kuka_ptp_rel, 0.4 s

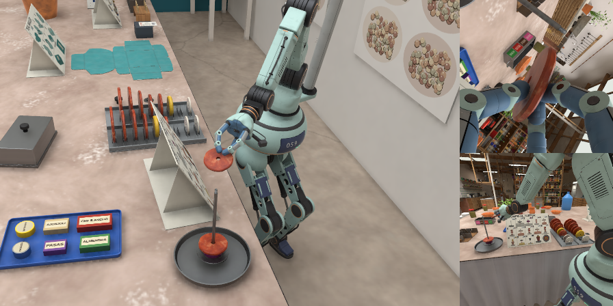R joints 59 19 115 8 -30 -1, 308 -587 302, 39 -86 -32, 19 -27 95, 7, tips 0 -16 146, 8 4 144, -8 5 145. Torso joints 237. Base. Camera 1196 -1258 1060, -65 51 -56, 58 81 6

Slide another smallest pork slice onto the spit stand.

PTP_REL {A1 -2.85, A2 13.00, A3 -15.00, A4 -0.12, A5 -10.52, A6 2.16}
GRIP(0.0)
